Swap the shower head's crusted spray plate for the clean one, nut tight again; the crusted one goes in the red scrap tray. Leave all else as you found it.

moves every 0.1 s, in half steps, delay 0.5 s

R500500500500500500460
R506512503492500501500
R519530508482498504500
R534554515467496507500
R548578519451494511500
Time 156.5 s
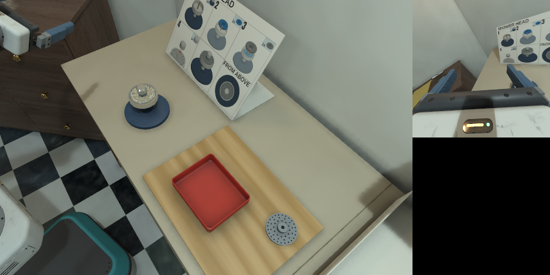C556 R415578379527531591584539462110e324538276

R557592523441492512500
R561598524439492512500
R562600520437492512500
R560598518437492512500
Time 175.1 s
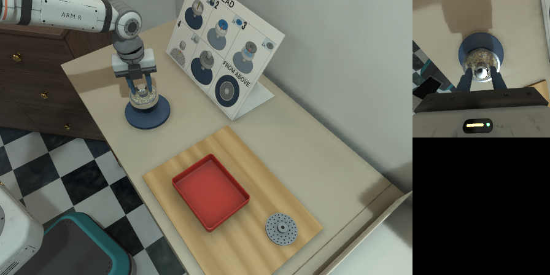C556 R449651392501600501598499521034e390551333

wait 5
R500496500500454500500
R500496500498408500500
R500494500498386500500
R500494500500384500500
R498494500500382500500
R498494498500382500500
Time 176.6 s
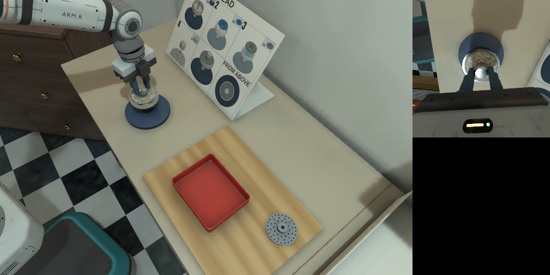C556 R449651392501600501550499587029e390551333

R498494496500384500500
R498494496500382498500
R500494496500382498500
R500494496498384500500
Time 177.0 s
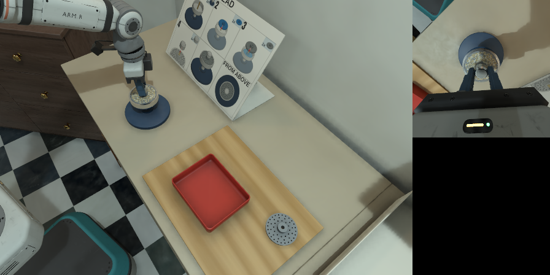C556 R449651393501600501479499598029e390551333

R500494496498384498500
R500494496500384498500
R500494496500384498500
R502494496500384498500
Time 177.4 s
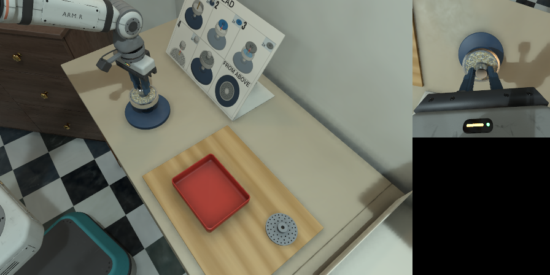C556 R449651393501600501408500540029e390551333

R502494496500382498500
R502494496500382498500
R502494496500384498500
R502494498500384498500
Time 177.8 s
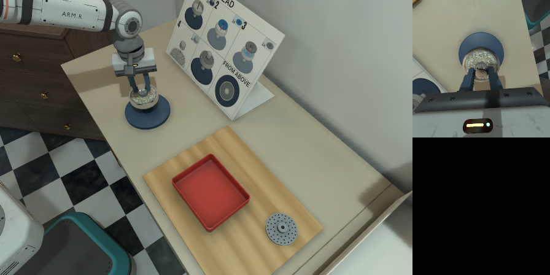C556 R449651393500600501405501469029e390551333

R502494498500384498500
R502494498500390498500
R502494498500430498500
R502494498500472498500
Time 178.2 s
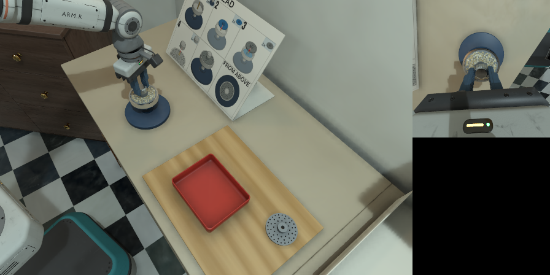C556 R449651393500600501470501405029e390551333

hold
hold
R502496498500502500514
R502496498500510500509
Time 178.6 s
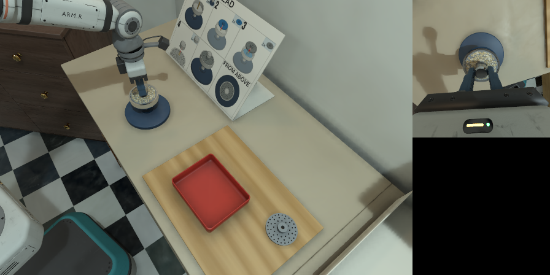C556 R449651393500600500546500411029e390551333

R502498498500548498500
R502498498500590498500
R500500500500612500500
R500500500500616500500
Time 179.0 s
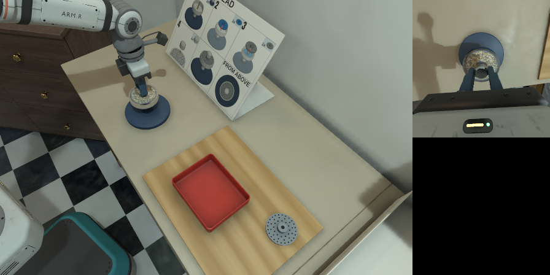C556 R449651392500600501551500414029e390551333

R500500500500616500500
R498500500500616500500
R498500500500616500500
R500500500500616500500
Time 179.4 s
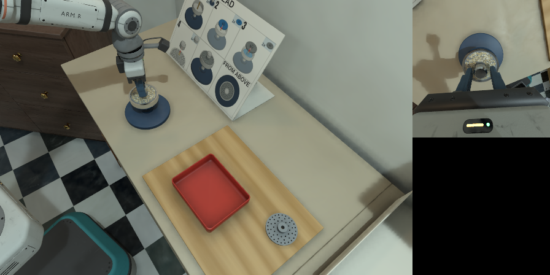C556 R449651392501600501500501400038e390551333

R500500500502616500500
R500500500502618500500
R500498498500618502500
R500498500500616502500
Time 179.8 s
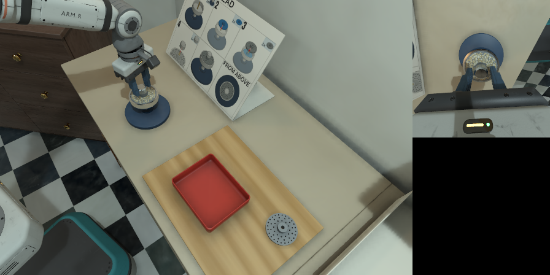C556 R449651392501600500426501433038e390551333

R500500500500616500500
R500500500500616500500
R500500500500616500500
R500500500500616500500
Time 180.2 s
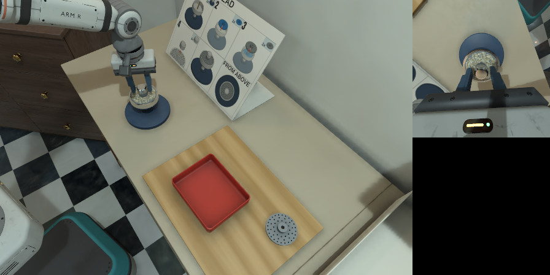C556 R449651392501600501401501511038e390551333

R498500500500616500500
R500498500502616500500
R500498500502616500500
R500500498500616500500
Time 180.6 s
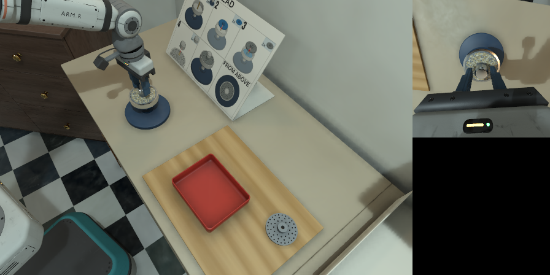C556 R449651392501600501433500574038e390551333

R500500500500616502500
R500500500500618500500
R500498500500618500500
R498498500502608500500
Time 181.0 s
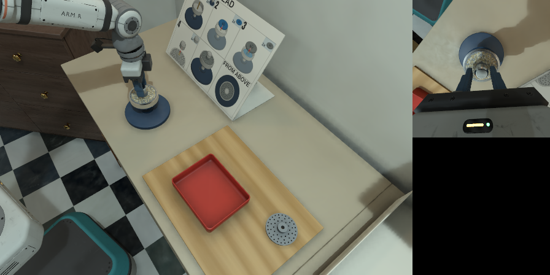C556 R449651392501600501520499598038e390551333

R500500500502570500500
hold
hold
R500500500500500500462
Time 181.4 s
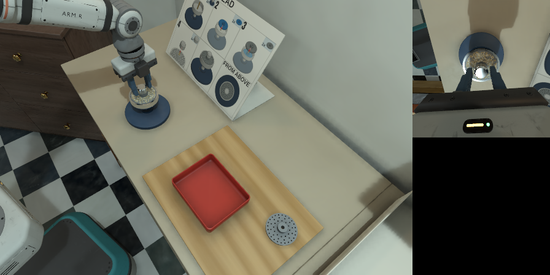C556 R449651392501600500587499550038e390551333

hold
hold
hold
hold
